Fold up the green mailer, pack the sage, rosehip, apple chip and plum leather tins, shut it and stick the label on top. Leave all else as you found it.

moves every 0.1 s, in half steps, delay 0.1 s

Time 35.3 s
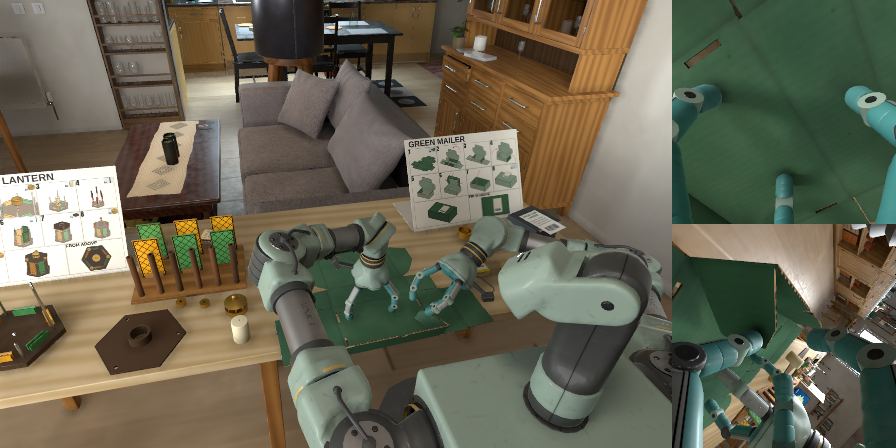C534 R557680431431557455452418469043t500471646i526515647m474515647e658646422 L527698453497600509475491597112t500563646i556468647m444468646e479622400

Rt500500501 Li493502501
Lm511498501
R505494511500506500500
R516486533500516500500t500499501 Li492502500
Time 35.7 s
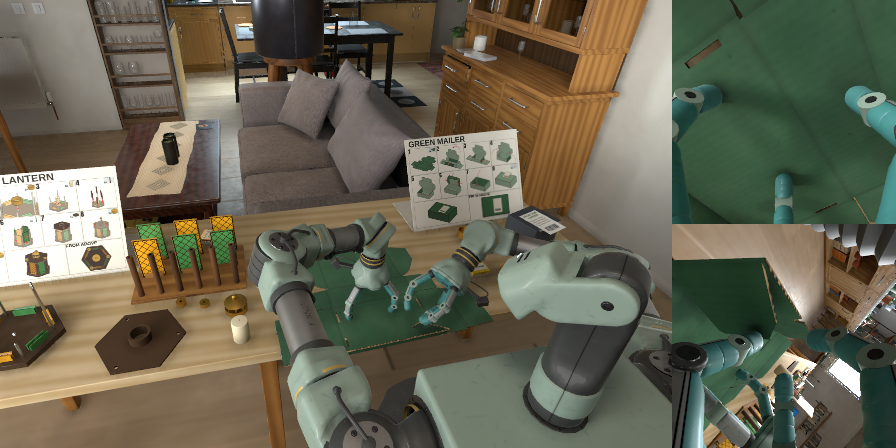C534 R555681426435557450454418466043t500471646i526515647m474515647e655647423 L527698453497600509475491596111t500563646i556468647m445468646e479622400

R535482548500530500500
R552482551500540500500
R565488542500544500500t500499500 Lm510498502
R573494526500544500500 Li493502501
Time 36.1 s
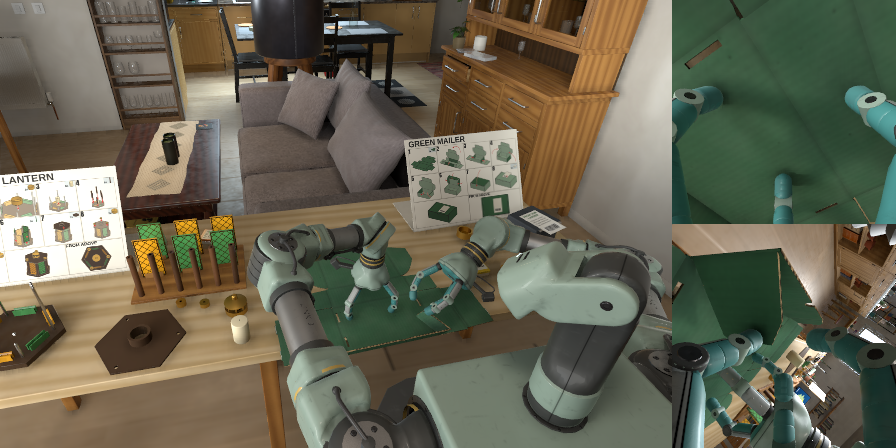C534 R560679433429557460450418472044t500470647i526515647m474515647e662646420 L526698453498600509475491596110t500563646i555468646m445468646e479622400

R564500513500536500500
Lm509499502
R513500501 Li495502501
hold
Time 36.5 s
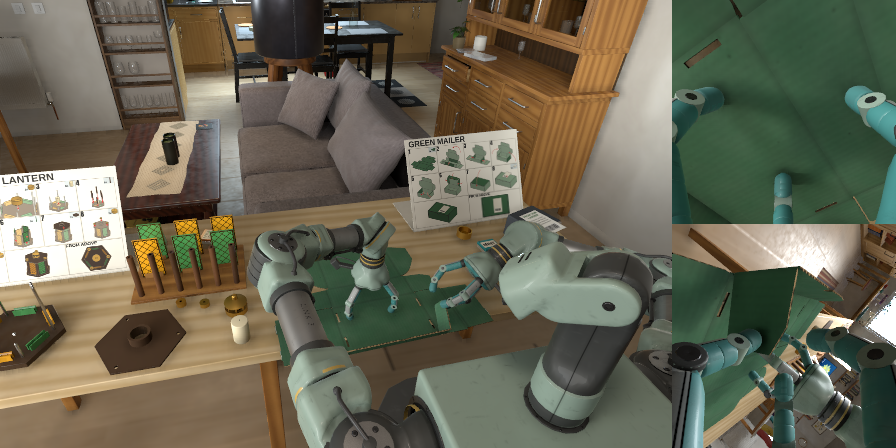C534 R571679437421557477445418484044t500470647i526515647m474515647e675646411 L527698453498600509475491596109t500563646i553469646m446468647e479623400

Li496501501
Li496501502m508499501
Li497501502
R502496499 L496516495t500502500i499500502m506498501
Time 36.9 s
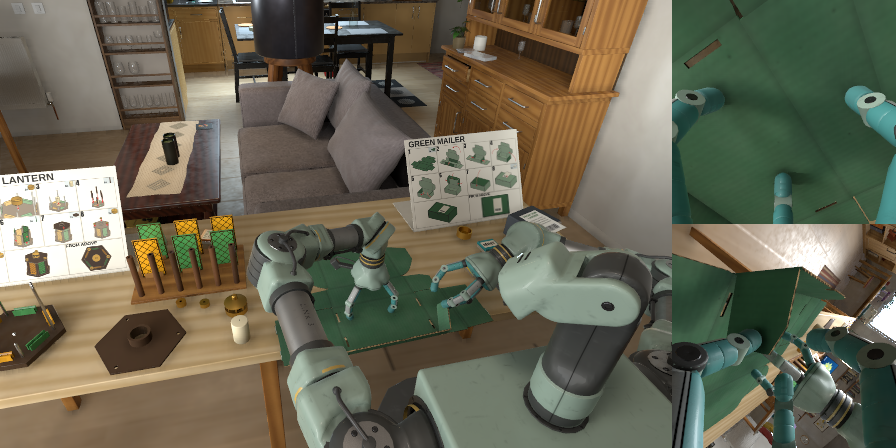C534 R571679437421557477445418484044t500470647i526515647m474515647e675646411 L527698453498600509475491596109t500563646i553468646m446468647e479623400

R520494507 L495500494i500500501m505498501
R538490524502504499500 L496484488t500501500m505498501
R539496563502516493500 L499480458497500500500
R527502597504530485500 L504482428492498499500t500499500i501500499m503500500
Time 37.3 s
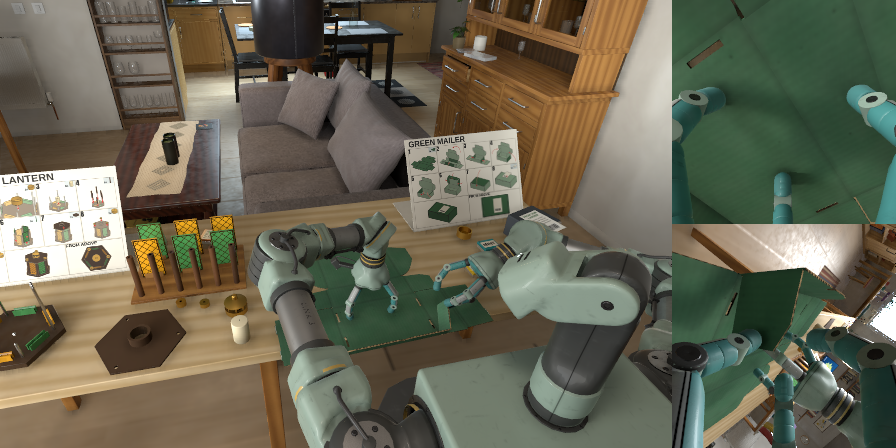C534 R574679439421557477445418485044t500470647i526515647m474515647e677645410 L526698453497600508476491597109t500565646i553468648m448467647e479622400

R508510623503538480500 L507490401486496495500i502500499m497502499
R497512634502542479500 L506498399486496495500t500499500m495502499
R490516639502540479500 L504510425492498496500m495501499
R484518638502538479500 L504520455503500500500
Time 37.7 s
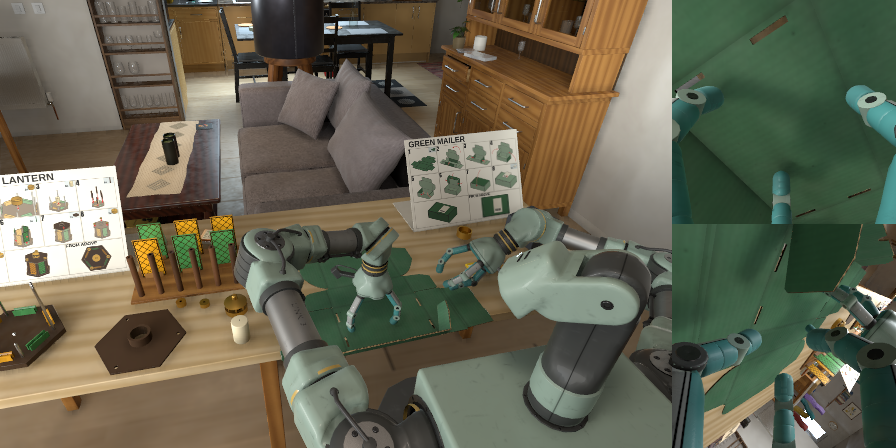C534 R577681461425566495434425497044t500470647i526515647m474515647e670642416 L527696437499600502474498596109t500564646i555468647m447468647e471620396

R483530632501534482500 L503522478518500504500
R482542617501532484500 L502518486528500507500
R484560579502522489500 L500508490525500507500
R482566540 L500508493
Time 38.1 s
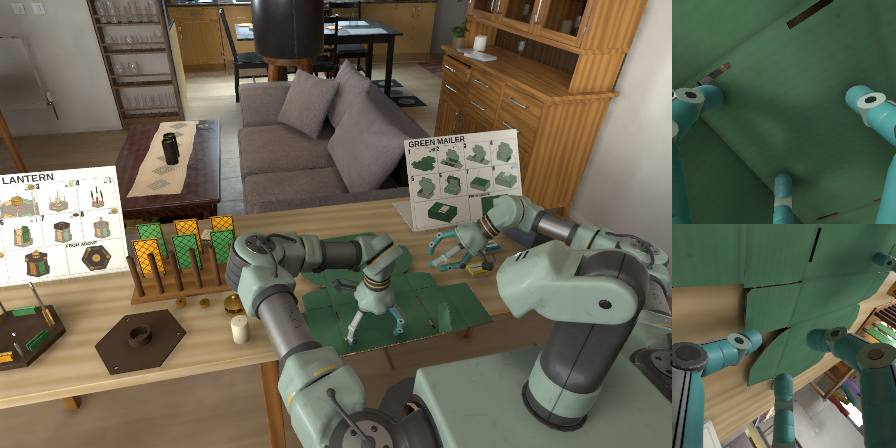C534 R575685482431572507428431509044t500470647i526515647m474515647e659641422 L528699433498600510474490596111t500564646i555469647m446468646e470621395

R473554507 Lm499500501
R459528491 L499510498t500499500i499499500
R447506485 Lm498499501
R445498483 Li499498500
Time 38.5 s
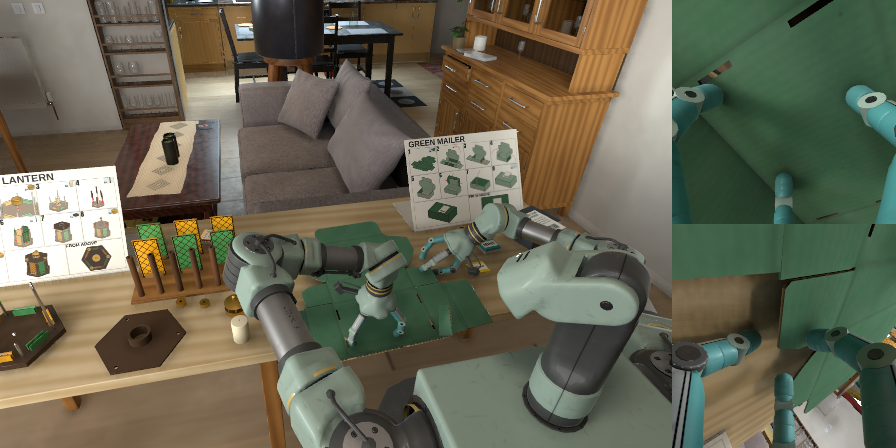C534 R570695486434574511427433512044t500470647i526515647m474515647e652645425 L528699433496599516474484595110t500564646i556469646m446469646e469620395

R461498487 L497512500492498499500
R478494491501498502500 L497514502480498497500
R487474489500488510500 L498516504474498495500i499498500m497499500
R484452485501474519500t500500499 L498516504471500494500m497499500
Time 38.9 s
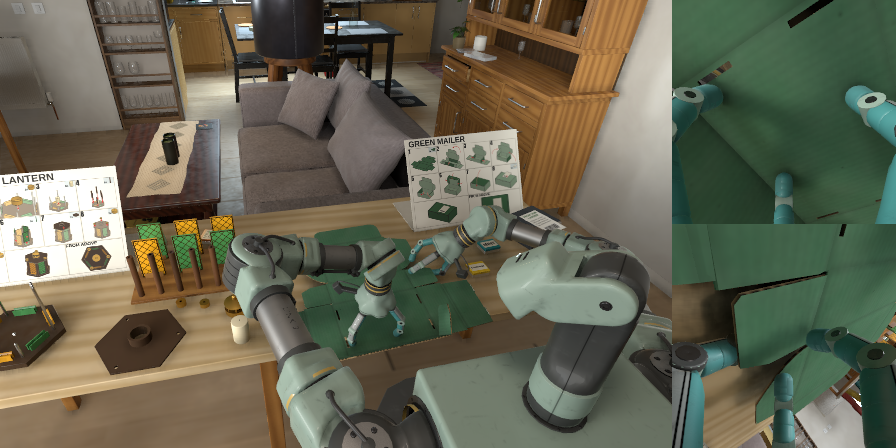C534 R564695485434574511427433512044t500469647i526515647m474515647e649645425 L528699433498599512474488596110t500564646i556469646m446469647e469621395

R470438480500466527500 Li498498501
R456440478501464529500t500501499 L499514498489500498500t500500501
R441456477501472524500
R431474476500480517500t500503499 Lm497499500
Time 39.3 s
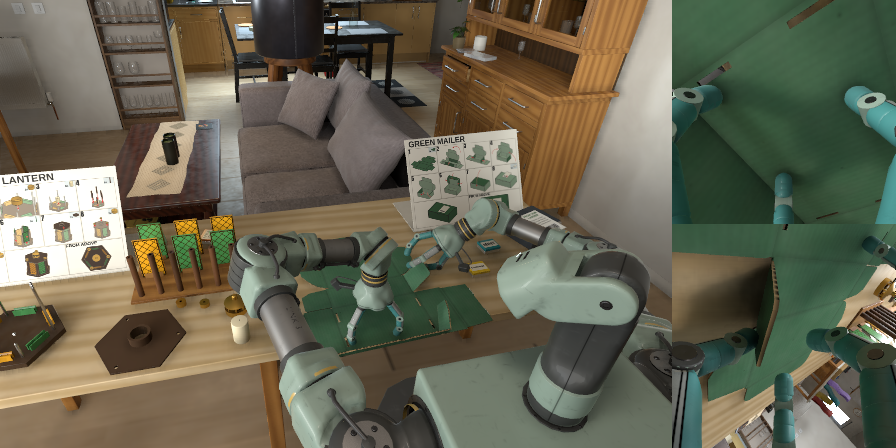C534 R559686482424565500435424500045t500468647i526515647m474515647e647646426 L528699434501600499474501596110t500563646i555468646m445468647e471622396

R425498476t500503499
R426518477t500503500
R436540480t500503500
R447552485
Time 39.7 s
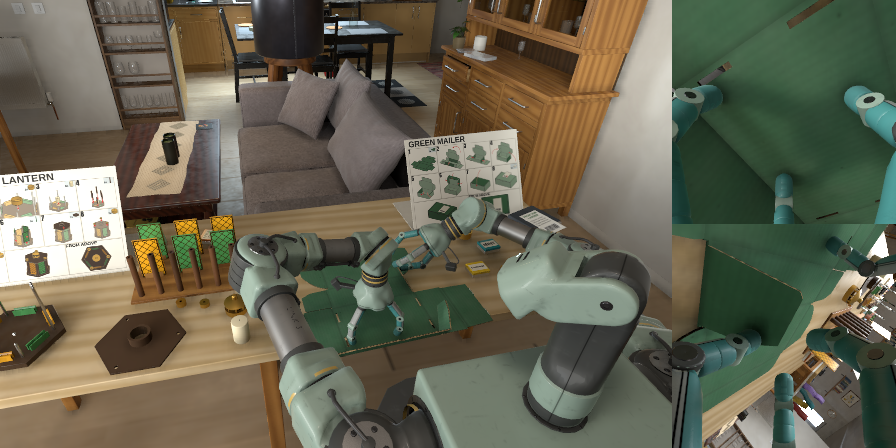C534 R547684478420559493441419495044t500470646i526515647m474515647e639648428 L528699434500600500474500596111t500563647i555468647m445468647e471622396

R466542490
Lt500501500
Rt500499500
R504494499t500498500 Li498498501
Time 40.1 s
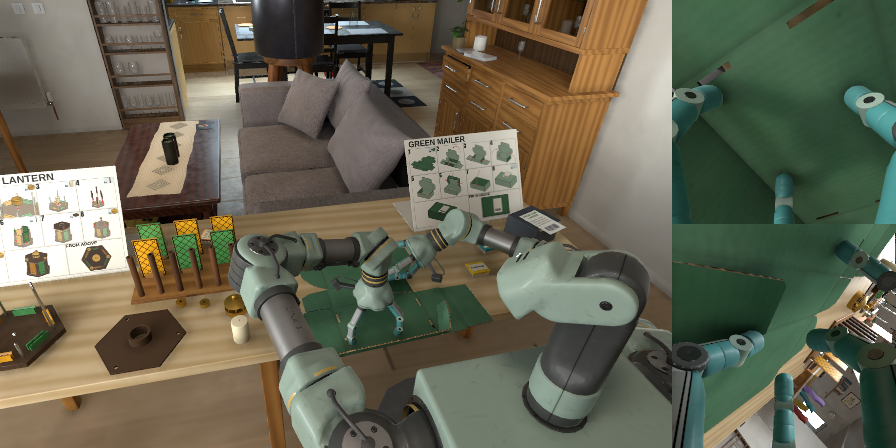C534 R540692476420559493441419495042t500472646i526515647m474515647e634652428 L528699434500600500474500596111t500563647i555468647m445468647e471622396

R517474503
R535454507t500498501 Lm499499500
R554446513t500498501
R568456515t500498501 Li498498500
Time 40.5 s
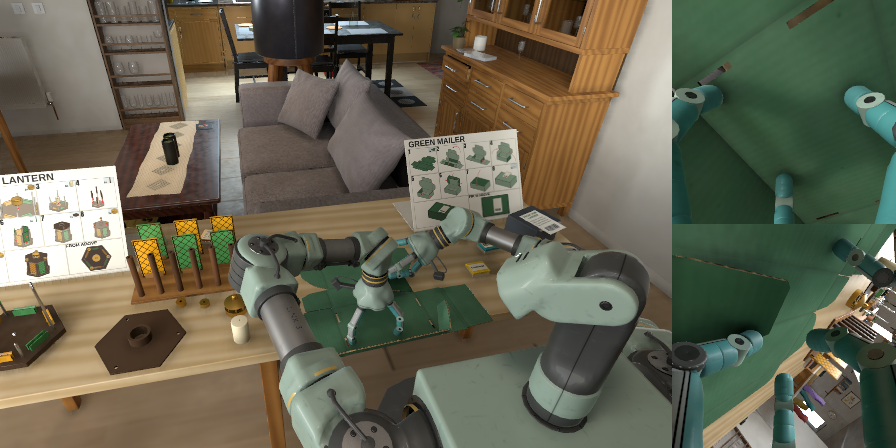C534 R543688477420559493441419495043t500471646i526515647m474515647e636650428 L528699434500600499474501596111t500563647i555468647m444468647e471622396

R577476520499504496500t500499500
R574496520500510493500
R552504514
Lt500502499
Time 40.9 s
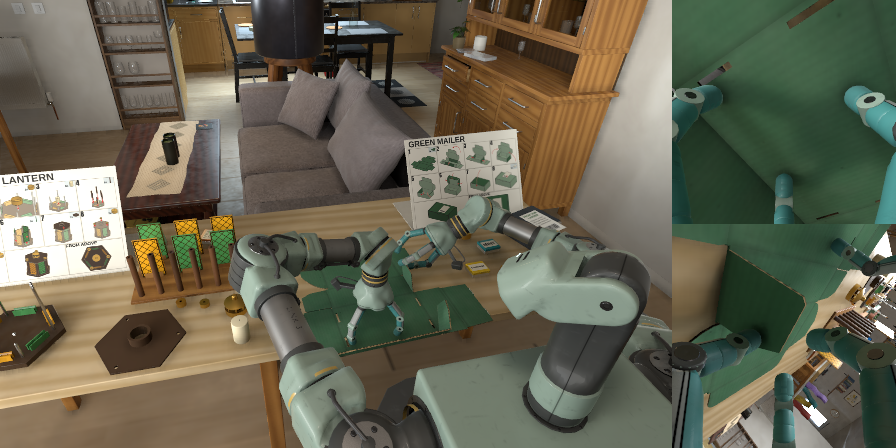C534 R555683480421561495440420496044t500469647i526515647m474515647e644646427 L528699434500600499474501596111t500563647i555468647m444468647e471622396

R506500501500502497500 Li497498500
R499498498
Lm500499500
hold
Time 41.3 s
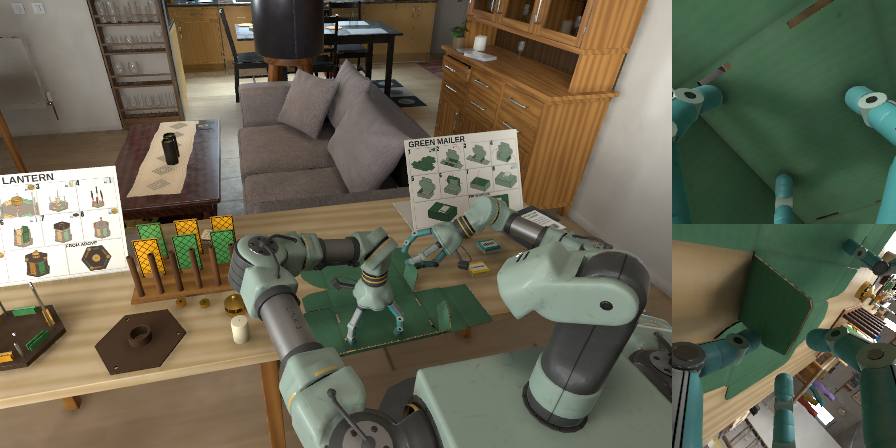C534 R558684481422562497438422498044t500469647i526515647m474515647e646646426 L528699434501600499474501596111t500563646i555468646m444468647e471622396

R506498495 Lt500502501
R541496482500506497500 Li497498501
R580494466500512493500
R611494451500518490500
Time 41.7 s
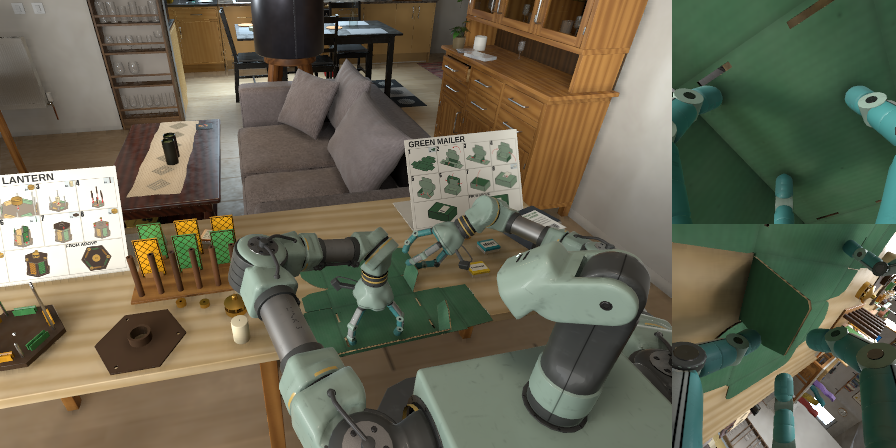C534 R560684481422562497438422498044t500469647i526515647m474515647e648646426 L528699434500600499474501596111t500563646i555468646m444468646e471622396

R617494439500520490500
R606500425498516491500 Lm501500500
R593504410498512494500
R582508398498508494500
